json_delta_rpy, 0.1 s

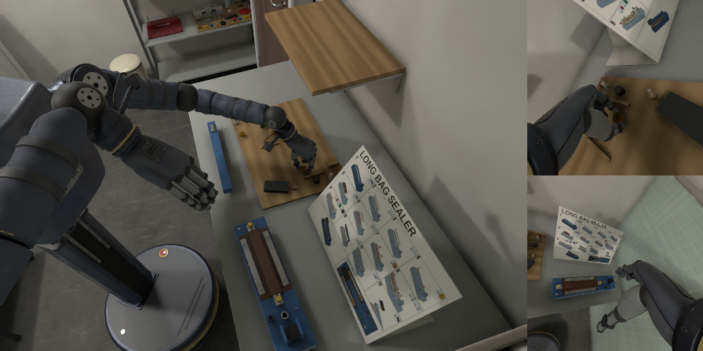R 440 29 439, 0 0 -100, 100 0 0, 96, tips 15 -12 123, 21 106 124, 4 106 125, -13 107 122, -28 104 102. L 584 443 26, 0 0 -100, -99 13 0, 7, tips 15 -31 124, 15 -63 125, 7 -43 68, -10 -40 60, -21 -40 54. Camera 728 -245 931, -24 55 -80, 95 30 -8

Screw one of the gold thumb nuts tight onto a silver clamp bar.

{"left": {"position": {"x": 0.0, "y": 0.0, "z": 4.0}, "grip": 0.00, "middle": {"middle_x": 0.1, "middle_y": 0.0, "middle_z": -1.9}, "ring": {"ring_x": 0.1, "ring_y": -0.9, "ring_z": -1.7}, "little": {"little_x": -0.3, "little_y": -1.3, "little_z": -2.0}}}
